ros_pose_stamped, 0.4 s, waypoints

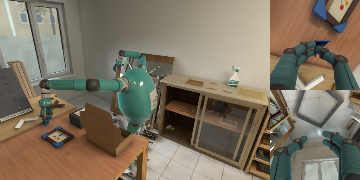R 382 -308 127, 36 -7 -93, 24 97 2, 35, tips 0 -27 146, 12 26 147, -12 26 147. L 277 760 54, -19 33 -93, -32 87 37, 0, tips 0 8 144, 12 -7 146, -12 -7 146. Base. Camera -608 1313 637, 38 -84 -38, -91 -42 2
right_pose: {position: {x: 0.3823, y: -0.3076, z: 0.1274}, orientation: {x: 0.121, y: 0.975, z: -0.014, w: 0.184}}
right_gripper: {position: 0.0354}
right_thumb: {thumb_x: 0.0000, thumb_y: -0.0267, thumb_z: 0.1456}
right_index: {index_x: 0.0115, index_y: 0.0256, index_z: 0.1469}
right_middle: {middle_x: -0.0115, middle_y: 0.0261, middle_z: 0.1465}
left_pose: {position: {x: 0.2769, y: 0.7597, z: 0.0542}, orientation: {x: 0.176, y: -0.965, z: -0.182, w: 0.064}}
left_gripper: {position: 0.0000}
left_thumb: {thumb_x: 0.0000, thumb_y: 0.0081, thumb_z: 0.1445}
left_index: {index_x: 0.0115, index_y: -0.0068, index_z: 0.1458}
left_middle: {middle_x: -0.0115, middle_y: -0.0067, middle_z: 0.1464}
base: {forward: 0.0000, left: 0.0000, turn_left: 0.000}

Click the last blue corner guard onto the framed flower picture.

right_pose: {position: {x: 0.3830, y: -0.3076, z: 0.1270}, orientation: {x: 0.121, y: 0.975, z: -0.014, w: 0.184}}
right_thumb: {thumb_x: 0.0000, thumb_y: -0.0268, thumb_z: 0.1456}
right_middle: {middle_x: -0.0115, middle_y: 0.0262, middle_z: 0.1465}
left_pose: {position: {x: 0.2714, y: 0.7400, z: 0.0526}, orientation: {x: 0.367, y: -0.893, z: -0.253, w: -0.070}}
left_thumb: {thumb_x: 0.0000, thumb_y: -0.0010, thumb_z: 0.1399}
left_index: {index_x: 0.0115, index_y: 0.0000, index_z: 0.1430}
left_middle: {middle_x: -0.0115, middle_y: 0.0011, middle_z: 0.1424}
